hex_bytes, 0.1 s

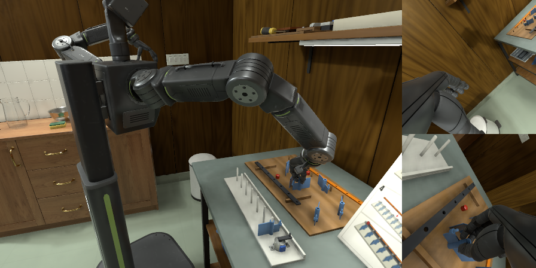R 327 449 680, 25 97 8, -30 0 95, 6, tips 13 31 105, 20 49 105, 5 50 106, -8 34 53, -18 33 48. L -297 79 1291, 0 100 -1, -99 0 -17, 81, tips 13 10 103, 18 -89 104, 3 -90 105, -11 -90 102, -24 -88 86. Camera 1310, -1 36 93, 100 4 0

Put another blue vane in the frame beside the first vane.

7DA807782800800800FFF800800800800800800800800800800800800800800800800800800800800800000800800800800800800800800800800800800800800800
